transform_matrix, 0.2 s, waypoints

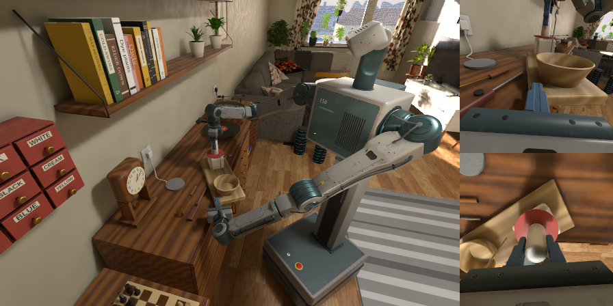R 456 -498 168, 0 0 -100, -62 -79 -1, 35. L 591 -223 39, -34 -93 -10, -94 35 0, 0. Camera 915 469 817, -42 -72 -55, -86 50 -1
right matrix: 0.788 -0.616 0.003 0.456 -0.616 -0.788 0.005 -0.498 -0.001 -0.006 -1.000 0.168; gripper: 0.035
left matrix: -0.037 -0.938 -0.344 0.591 -0.088 0.346 -0.934 -0.223 0.995 -0.004 -0.095 0.039; gripper: 0.000

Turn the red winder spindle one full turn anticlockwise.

right matrix: 0.924 -0.383 0.001 0.457 -0.383 -0.924 0.007 -0.498 -0.002 -0.006 -1.000 0.167; gripper: 0.000
left matrix: -0.037 -0.938 -0.345 0.590 -0.102 0.347 -0.932 -0.222 0.994 0.001 -0.109 0.033
